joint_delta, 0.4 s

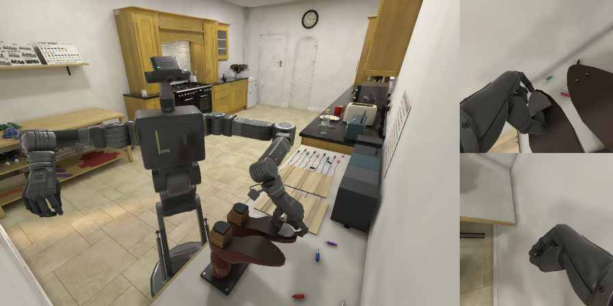R joints 99 108 -80 137 -97 72 -150, 297 -397 327, 0 0 -100, 100 1 0, 0, tips 15 41 124, 21 51 126, 4 50 125, -12 51 122, -27 53 110. L joints 89 47 -92 96 51 -84 87, 558 284 238, 2 1 -100, -82 -57 -2, 28, tips 16 -17 107, 16 -76 108, 6 -45 63, -10 -42 56, -22 -42 51. Torso joints 392. Base. Camera 971 -72 778, -84 31 -44, 35 94 0

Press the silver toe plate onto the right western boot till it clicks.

R499501498501498498500501t501503499i499496498m500499500r500500500l500500500 L518501495501513495495503t500502501i499498500m500502507r500501504l500503504 T501 B500500500
